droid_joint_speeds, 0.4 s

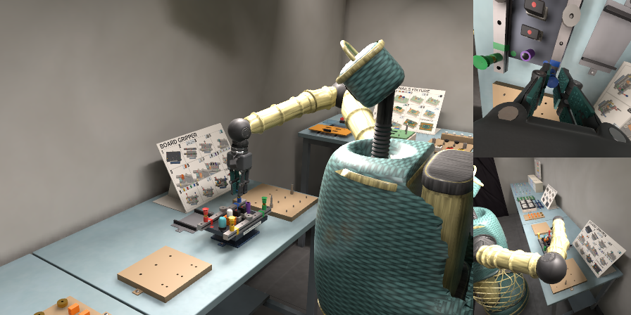R joints 123 50 62 123 -73 -78 -22, 606 -183 114, 0 0 -100, 100 -4 0, 17. Torso joints 578. Base. Camera -265 1153 783, 52 -79 -32, -83 -55 0

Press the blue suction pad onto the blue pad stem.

[-0.05, 0.00, 0.01, 0.00, -0.04, 0.01, 0.01, 1.00, -0.001, 0.000, 0.000, 0.000]
